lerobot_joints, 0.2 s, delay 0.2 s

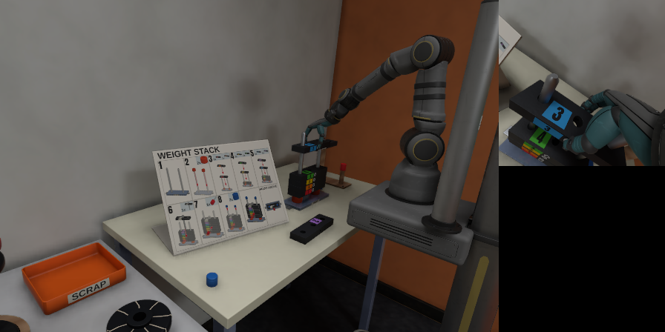R joints -27 -2 -44 128 40 24 -40, 454 -45 234, 1 21 -98, 100 -9 -1, 48, tips 12 8 105, 18 68 105, 4 71 106. Torso joints 589. Base. Camera -185 1040 515, 63 -72 -30, -74 -67 5
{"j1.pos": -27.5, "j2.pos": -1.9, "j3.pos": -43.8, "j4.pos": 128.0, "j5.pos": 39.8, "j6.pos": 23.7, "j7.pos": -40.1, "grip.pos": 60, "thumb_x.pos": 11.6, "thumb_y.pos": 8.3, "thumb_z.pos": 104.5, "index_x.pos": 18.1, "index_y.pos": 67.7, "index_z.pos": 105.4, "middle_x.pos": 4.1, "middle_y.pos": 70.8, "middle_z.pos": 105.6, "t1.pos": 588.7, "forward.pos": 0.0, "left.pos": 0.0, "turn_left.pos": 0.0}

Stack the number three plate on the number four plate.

{"j1.pos": -25.1, "j2.pos": 5.8, "j3.pos": -43.0, "j4.pos": 130.7, "j5.pos": 65.2, "j6.pos": 22.1, "j7.pos": -64.1, "grip.pos": 42, "thumb_x.pos": 16.2, "thumb_y.pos": 49.2, "thumb_z.pos": 91.6, "index_x.pos": 17.4, "index_y.pos": 40.4, "index_z.pos": 98.3, "middle_x.pos": 4.0, "middle_y.pos": 54.0, "middle_z.pos": 101.8, "t1.pos": 589.2, "forward.pos": -0.1, "left.pos": -0.1, "turn_left.pos": 0.0}
